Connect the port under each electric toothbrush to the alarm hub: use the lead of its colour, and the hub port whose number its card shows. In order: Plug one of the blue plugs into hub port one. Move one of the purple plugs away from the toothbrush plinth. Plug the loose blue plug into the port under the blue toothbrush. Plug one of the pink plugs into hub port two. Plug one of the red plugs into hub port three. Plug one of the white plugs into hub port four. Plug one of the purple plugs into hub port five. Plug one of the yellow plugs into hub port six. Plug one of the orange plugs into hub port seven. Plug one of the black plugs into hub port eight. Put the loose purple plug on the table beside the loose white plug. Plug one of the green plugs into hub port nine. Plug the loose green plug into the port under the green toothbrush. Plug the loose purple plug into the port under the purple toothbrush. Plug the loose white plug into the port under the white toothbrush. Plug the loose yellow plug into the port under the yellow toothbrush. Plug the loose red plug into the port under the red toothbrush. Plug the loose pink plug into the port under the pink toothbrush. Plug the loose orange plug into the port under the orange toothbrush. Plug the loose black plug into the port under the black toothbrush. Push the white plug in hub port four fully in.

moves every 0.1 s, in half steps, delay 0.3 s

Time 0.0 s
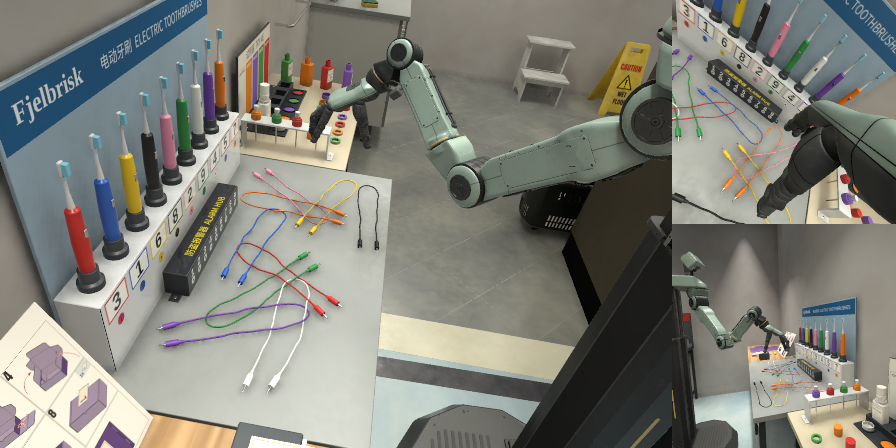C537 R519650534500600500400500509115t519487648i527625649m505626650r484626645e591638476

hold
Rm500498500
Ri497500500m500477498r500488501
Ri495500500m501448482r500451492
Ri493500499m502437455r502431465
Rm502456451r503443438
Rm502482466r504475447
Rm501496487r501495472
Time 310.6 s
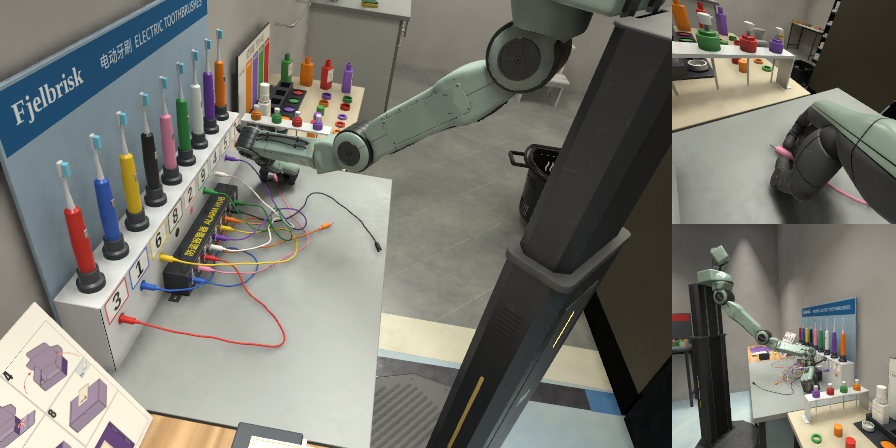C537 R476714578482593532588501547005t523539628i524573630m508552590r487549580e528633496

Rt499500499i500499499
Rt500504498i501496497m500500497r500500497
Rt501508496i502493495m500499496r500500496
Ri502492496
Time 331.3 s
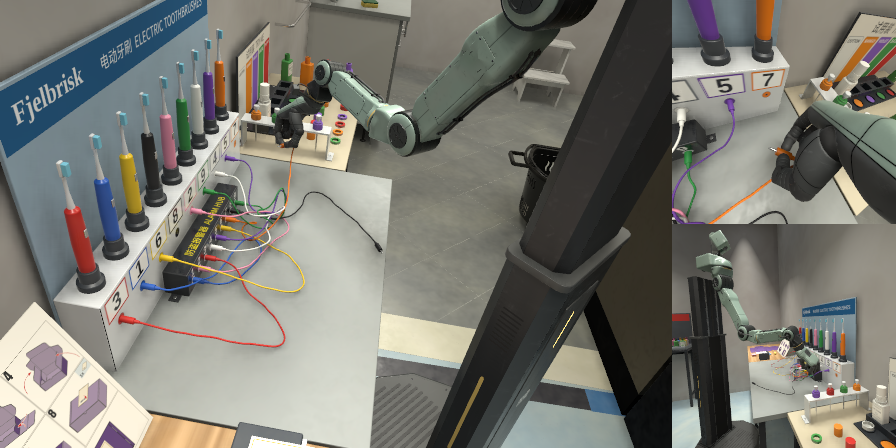C537 R481681572488592463447525581000t523542628i525567631m508554576r487552567e557623501

R456522523498558499500
R460526520498552499500
R465526517498546499500
R472520513498536499500
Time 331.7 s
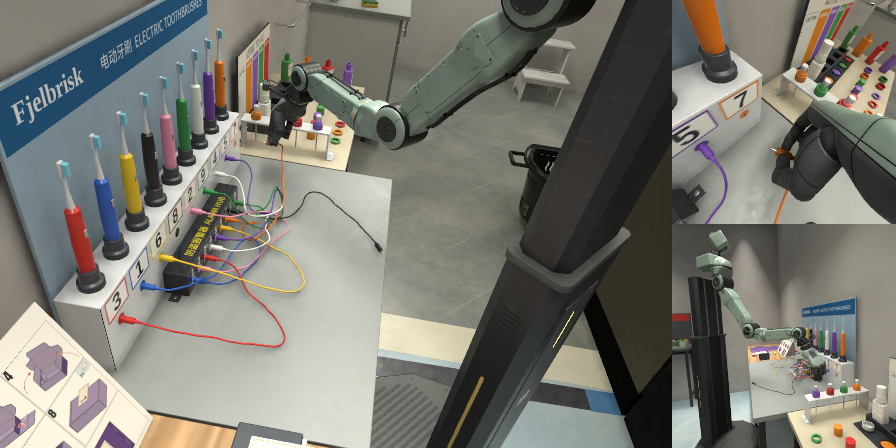C537 R470684578475592470489528595000t524542628i525567631m508554576r487552567e550620501

R481514509500526500500
R491506504500514500500
hold
Rt500507497i501493497
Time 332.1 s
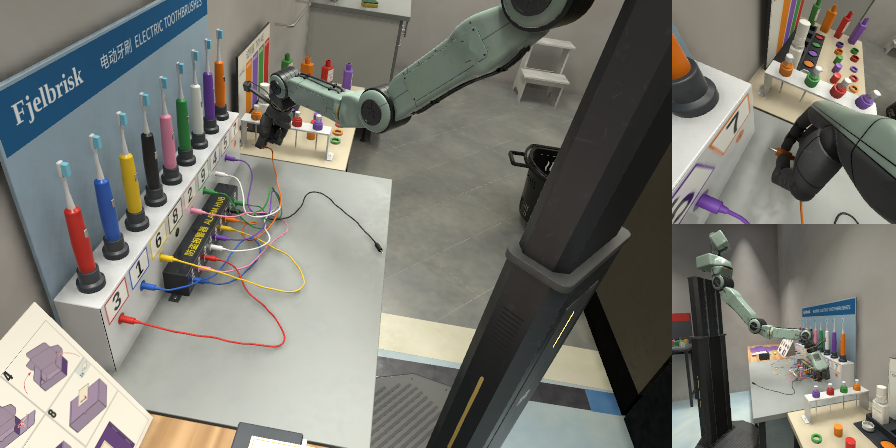C537 R462689582467591477519531593000t524542628i525567631m508554576r487552567e540612505

Rt500504498i501495498
hold
hold
Re500506500
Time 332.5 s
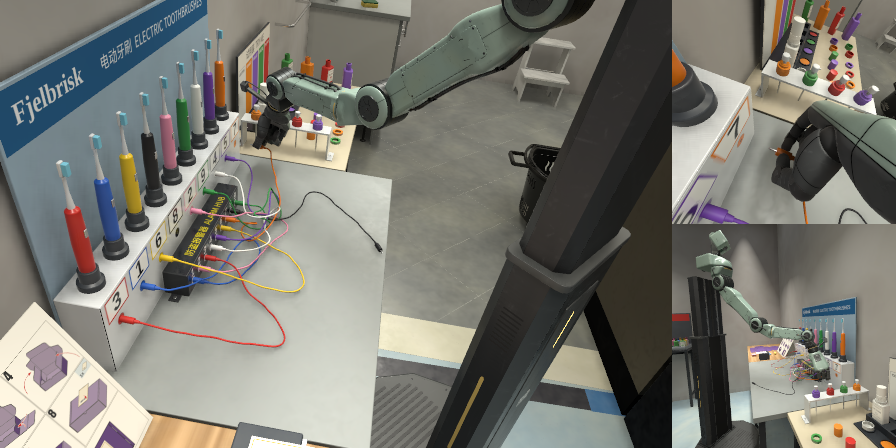C537 R462689582466592478523531592000t523542628i524567631m508554576r487552567e538610506

Re501520498
R500498500e503532495
Re503538495
R498498500e501540498
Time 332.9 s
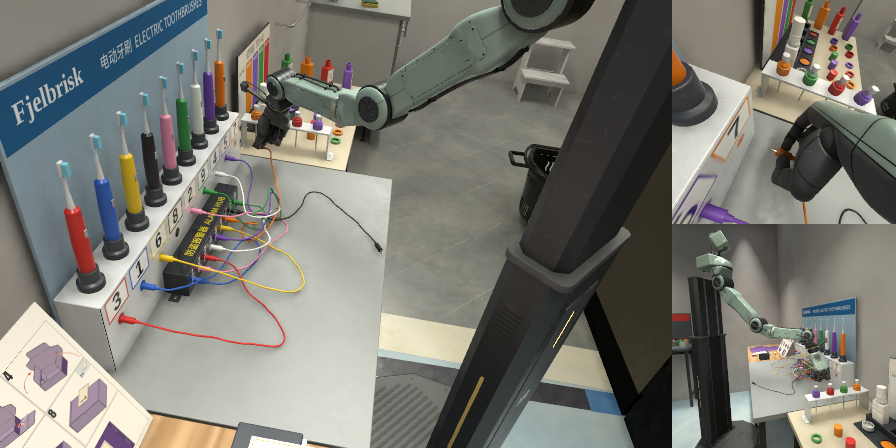C537 R462689582466592478523531592000t523542628i525567632m508554576r487552567e538611506

Re501536498
R500500500e500530500
Re500522500
R500502500
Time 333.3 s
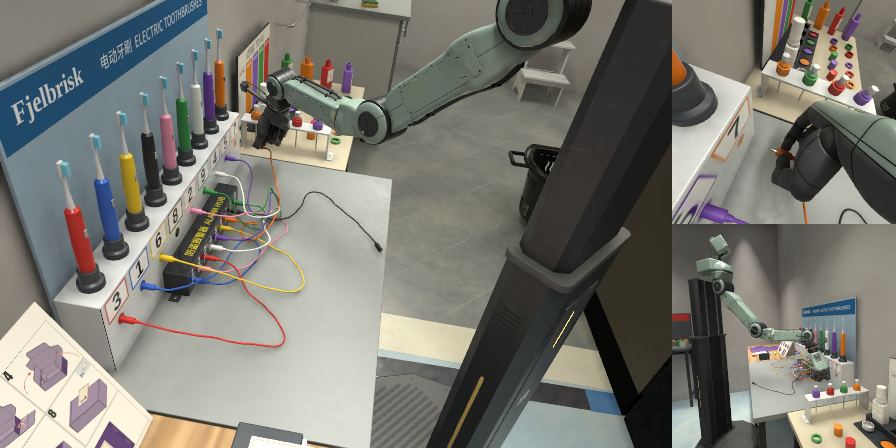C537 R462689582466592478523530592000t523542628i525567632m508554576r487552567e539619505

hold
hold
hold
R484500502499502494500
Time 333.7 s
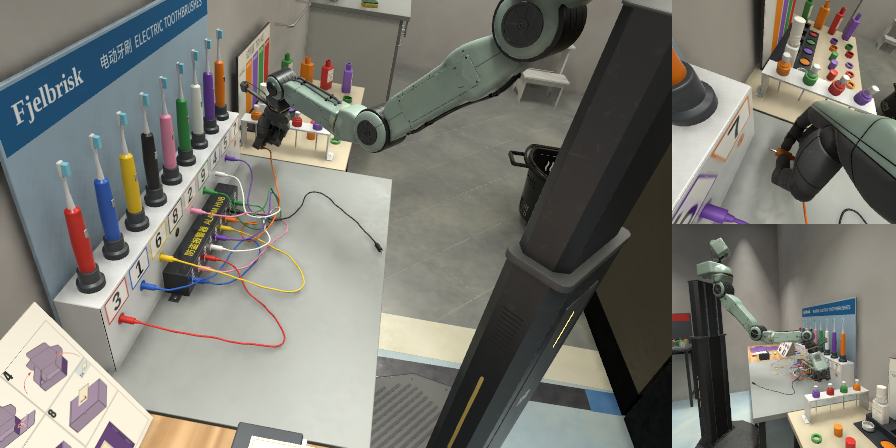C537 R462689582466592478523531592000t523542628i525567632m508554576r487552567e539624504

R470500503498502490500
R462498505499500488500t500505498i501494497
R464502503497500488500i501495497
R472498503t500506498i501494497
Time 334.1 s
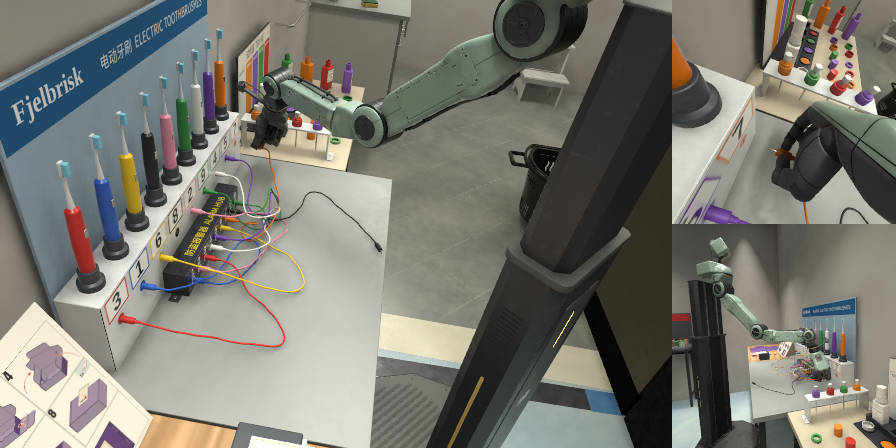C537 R459689582468592477524531592000t523542628i525567631m508554576r487552567e537622505

R480498501500500498500t500507497i501493496
R484498502t500506497i501494496
R484498504t500505498i501494497
R486500503i501495497
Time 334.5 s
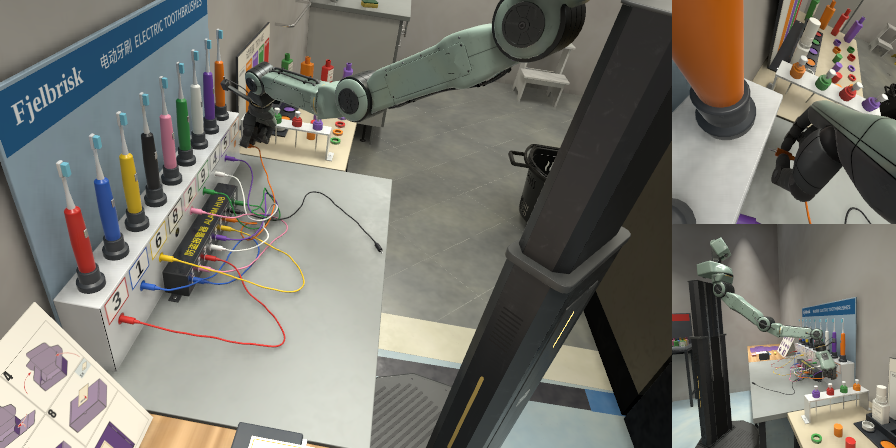C537 R453690583474594476526531591000t523542629i525567631m508554576r487552567e527609511

R490500500502500501500
R494500501502502510500
R498502500502506518500
R500500500505508521500t501506497i501494496
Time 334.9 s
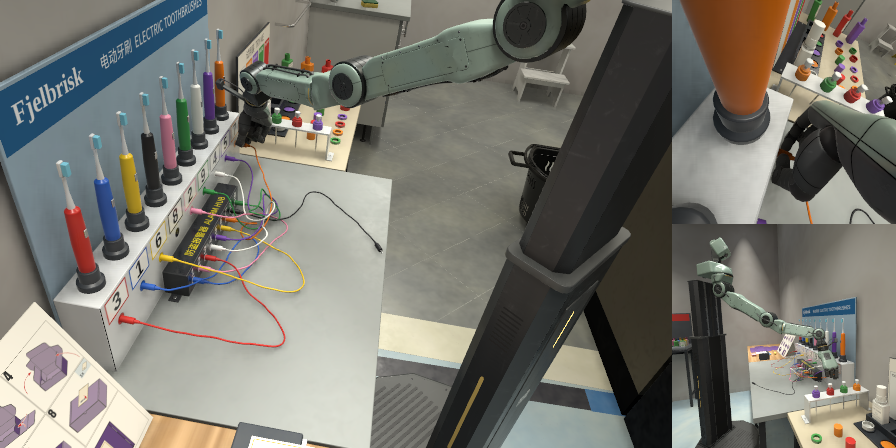C537 R449690583474594476526531592000t523542629i525567631m508554576r487552567e522602513

R500500500505506521500t502507497i501493496
R498500500501504514500t502508496i501492495
Rt502509496i502491495
Rt502511495i502490494
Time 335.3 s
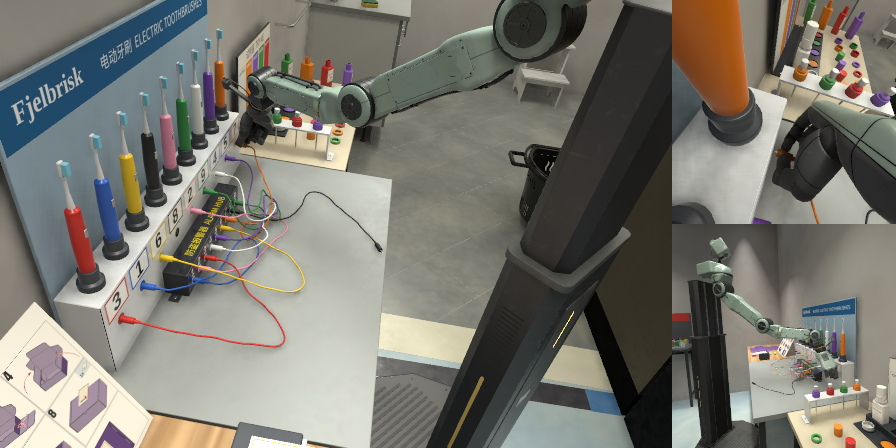C537 R449690583462590480526531591000t522542629i525567631m508554576r487552567e528612509

hold
hold
hold
hold
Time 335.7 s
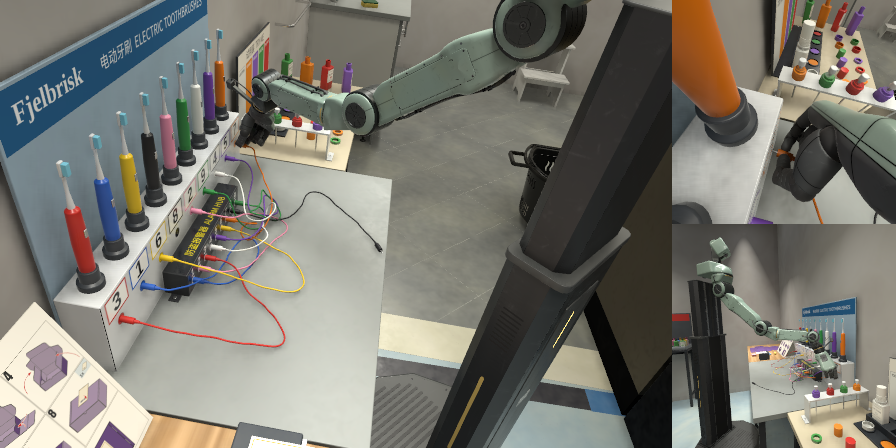C537 R448690583458589481526532591000t522542628i525567631m508554576r487552567e531616508

hold
R495500503500498502500t503517491i503484490m500500501r500499501
R489500505t505525484i506476483
R483498506t505527484i505475482
R483498504500502500500t505528483i505474481r500500499
R481498505m500500499
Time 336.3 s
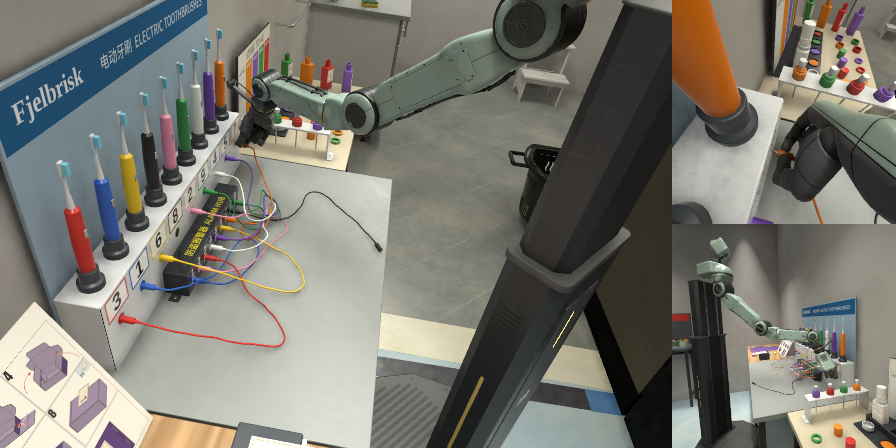C537 R448690583457588481525532591000t522542628i525567631m508554576r487552568e531616508

R479498507
R481498507
hold
hold
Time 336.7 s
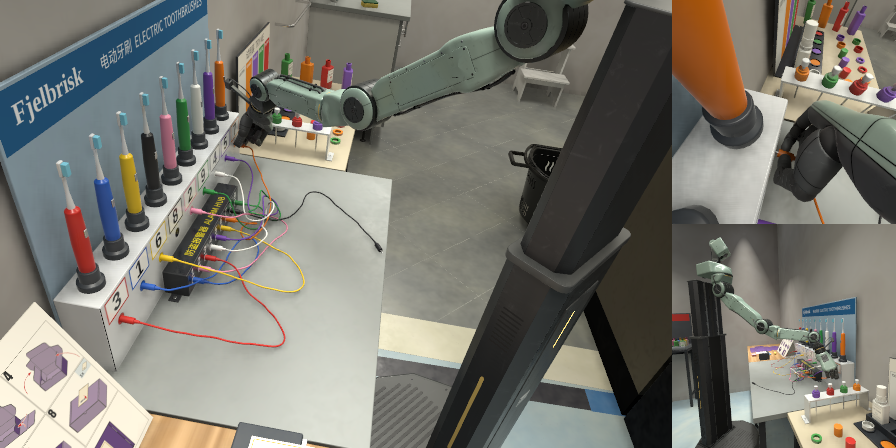C537 R446690584457588481526532591000t520543628i525566632m508554576r487551567e528612510

R490500502t503515492i503486491
R492500502t500500499i500499500
R494500501500496500500t500499500i500501500
R496500501500492500500
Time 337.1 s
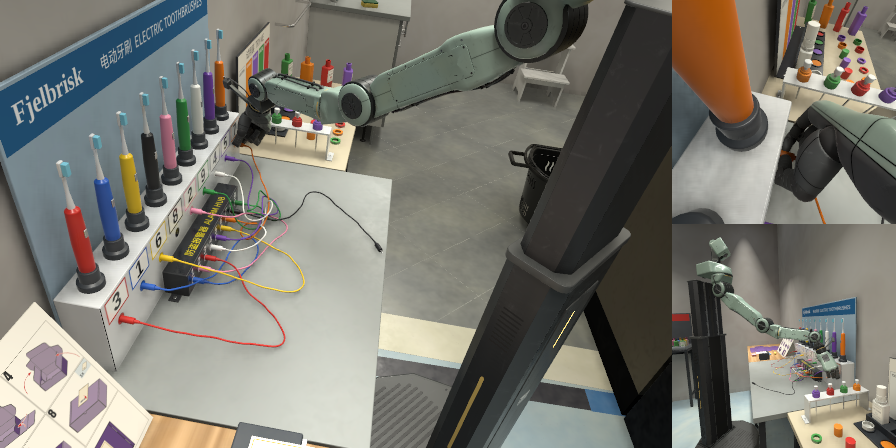C537 R445690584457588481525532591000t520543629i525566632m508554576r487551567e528612510

R500500500500490500500t501499500i500501500
R502502500500488500500t501499500i500501500
Rt501495500i500505500m500500501r500500501
Rt502491500i499512499m500499506r500498506
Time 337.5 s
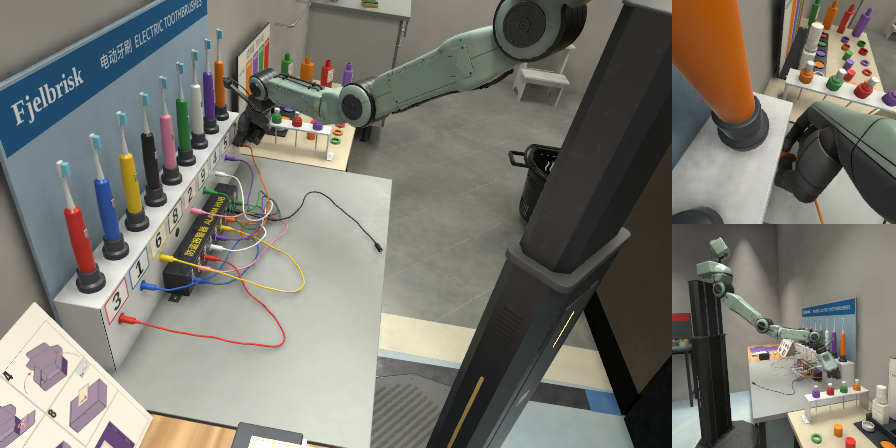C537 R445689584457588479522532592001t519541628i524568632m508554576r487551567e529612510

Rt502491501i499513498m500498509
Rt502497500i499506499m500498509r500499507
Rt501501500i499500500m499500507r500499506
Rt500503500i500498500r500499505
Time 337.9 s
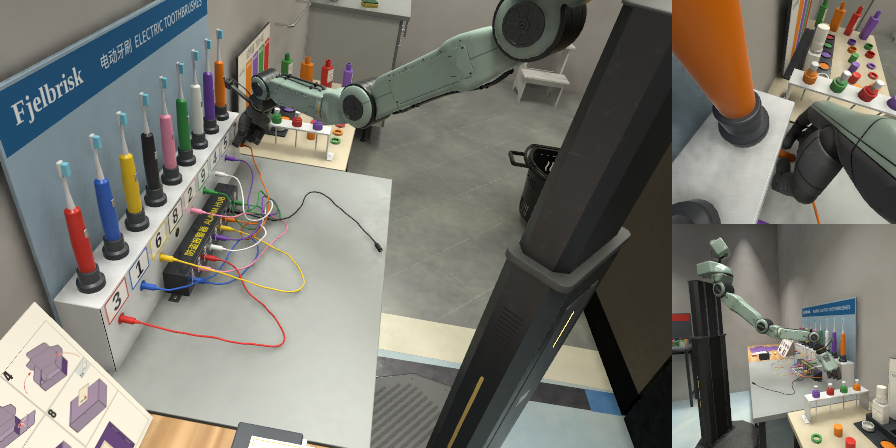C537 R445690584458588478518532593012t521534628i524576631m508553580r487550571e529613510

Rm500501503r500499503
Rt500501500i500499500r500500502
R502500500
hold
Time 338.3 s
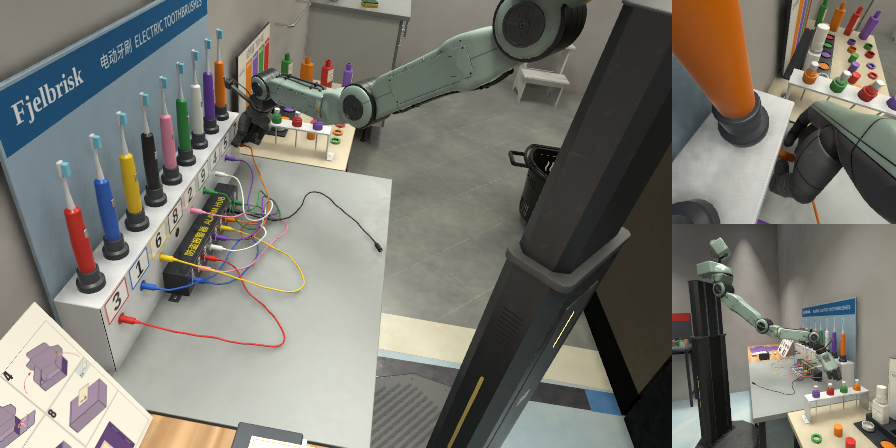C537 R445690584458588478518532593012t522534629i523579630m508552588r487548579e529613510

hold
hold
R502492501
R509482502
R523470501
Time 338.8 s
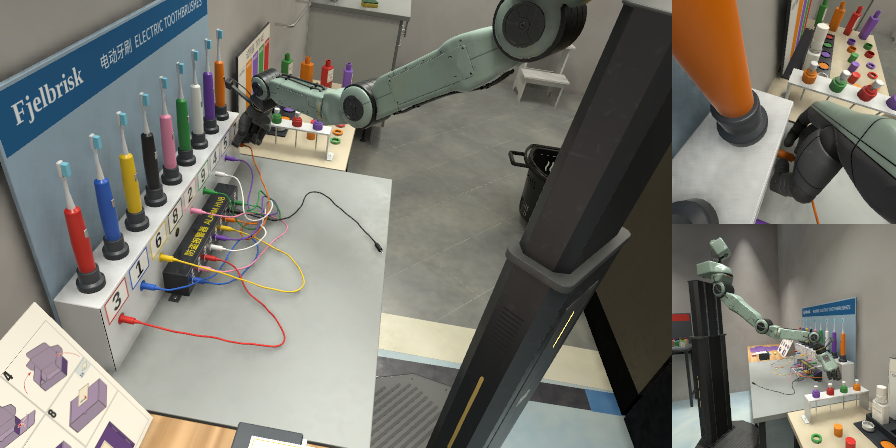C537 R446690584458588478518532593012t522535629i523578631m508552589r487549580e530613510

R538460497500498500500
R552464487502492500500
R561470479502486500500
R565478472502482500500
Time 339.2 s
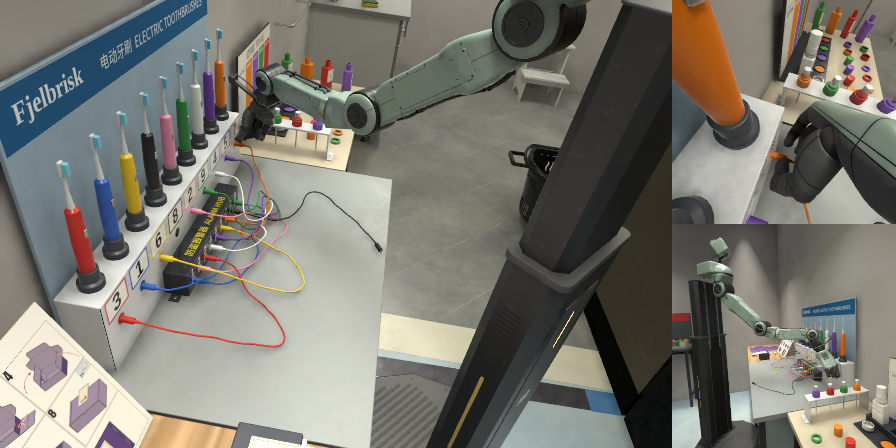C537 R449685584458588478518532593012t522535629i523578631m508552589r487549580e532616509

R569488461504472499500
R574496449504462501500
R582500439506452501500
R590502431506444501500
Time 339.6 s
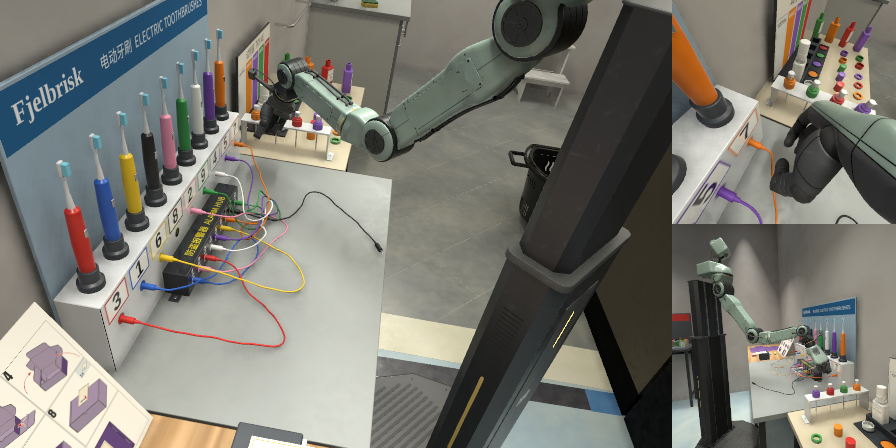C537 R463678579461589476507529595012t522535629i523578631m508552589r487549580e544628502

R593504426507442502500
R595502424507440504500
R595502424507440504500
R595502424505440505500
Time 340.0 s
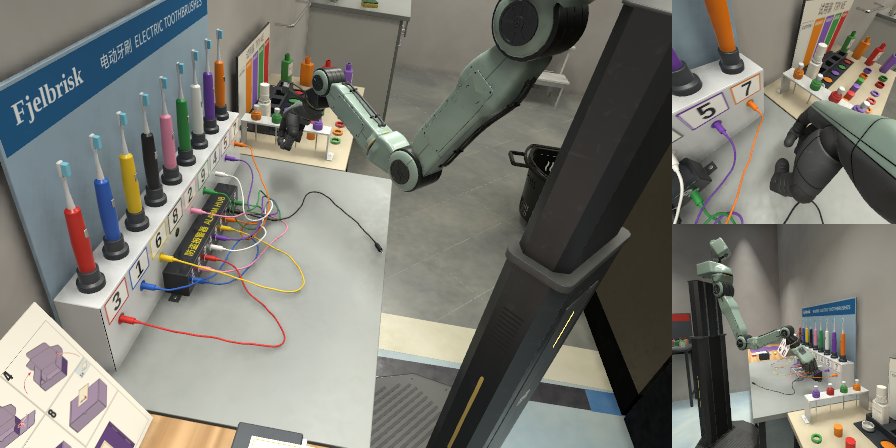C537 R485678563473591468467522592012t522535629i523578631m508552589r487549580e564642487

R594502422504440507500
R593502424504440507500
R593502424504440507500
R593504424502440508500
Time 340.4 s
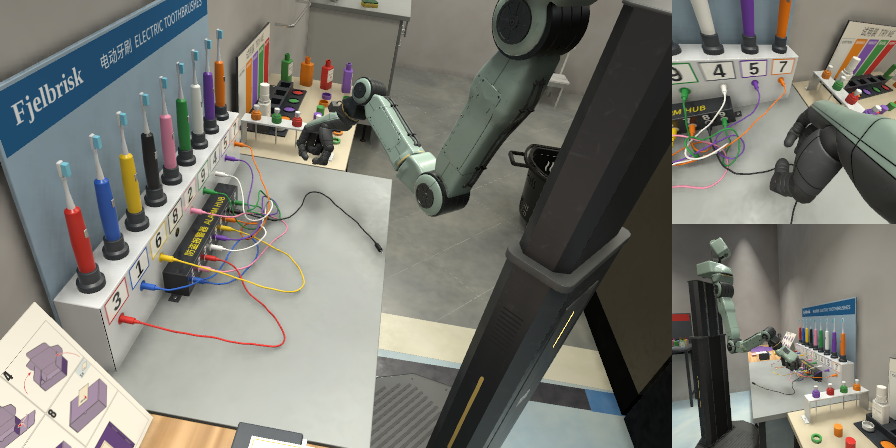C537 R504679548483592464433516573012t522535629i523578631m508552589r487549580e575647478

R588512429502444508500
R578524438499450506500
R565540447499458504500
R555554456499464504500
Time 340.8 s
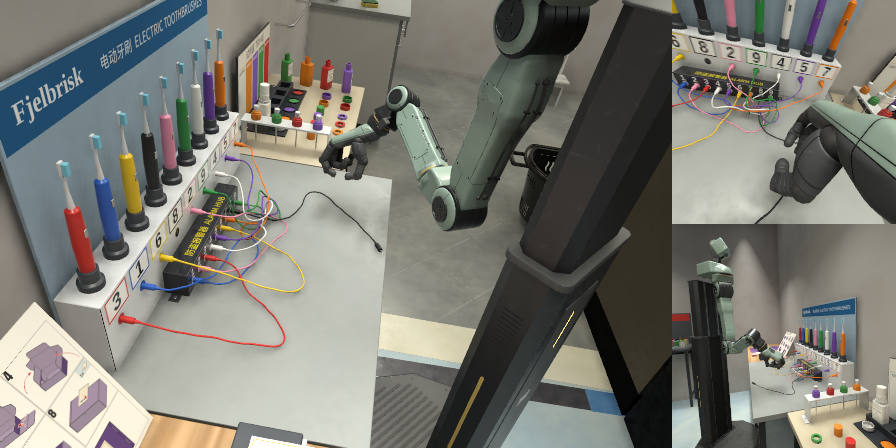C537 R525679531493593463408508537012t522535629i523578631m508552589r487549580e583649468

R550562459497468503500
R546566462499470502500
R543562465499474502500
R538554470499476502500
